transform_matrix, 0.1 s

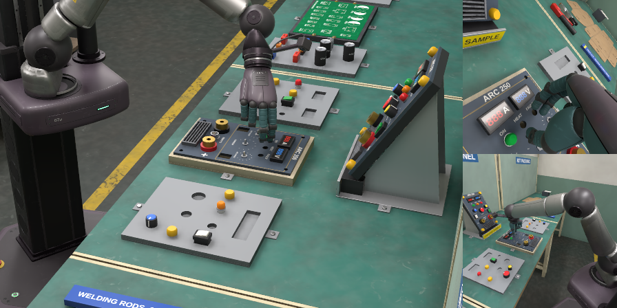R 590 266 66, 3 -4 -100, 86 -51 5, 26, tips 15 26 125, 24 67 125, 7 66 125, -10 40 66, -22 39 60. Base. Camera 1744 -600 870, -71 48 -51, 56 83 0
matrix: 0.515 0.857 0.028 0.590 0.857 -0.514 -0.041 0.266 -0.020 0.045 -0.999 0.066; gripper: 0.026; thumb: 0.015 0.026 0.125; index: 0.024 0.067 0.125; middle: 0.007 0.066 0.125; ring: -0.010 0.040 0.066; little: -0.022 0.039 0.060
base: 0.000 0.000 0.000

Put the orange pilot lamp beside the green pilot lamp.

matrix: 0.350 0.937 0.024 0.627 0.937 -0.349 -0.030 0.210 -0.019 0.032 -0.999 0.067; gripper: 0.025; thumb: 0.015 0.027 0.125; middle: 0.007 0.067 0.125; ring: -0.010 0.040 0.065; little: -0.021 0.039 0.060
